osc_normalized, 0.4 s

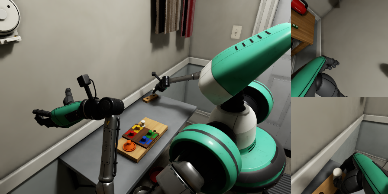R 729 -435 70, 54 17 -82, 29 -96 0, 4, tips 15 35 124, 15 62 125, 6 44 63, -10 42 57, -22 41 52. L 493 396 456, 99 -14 -4, -12 -93 35, 96, tips 15 12 123, 21 -106 124, 4 -106 125, -13 -107 122, -28 -104 102. Base. Camera -78 595 771, 57 -65 -50, -76 -65 -1

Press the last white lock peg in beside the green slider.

[-0.343, 0.418, 0.042, -0.005, 0.002, 0.050, 1.00, 0.000, 0.000, 0.000, 0.000, 0.000, 0.000, 0.000, 0.000, 0.000, 0.000, 0.000, 0.000, 0.000, 0.000, 0.000, 0.000, 0.000, 0.000, 0.000, 0.000, 0.000, -1.00, 0.000, 0.000, 0.000, 0.000, 0.000, 0.000, 0.000, 0.000, 0.000, 0.000, 0.000, 0.000, 0.000, 0.000, 0.000, 0.000, 0.000, 0.000]
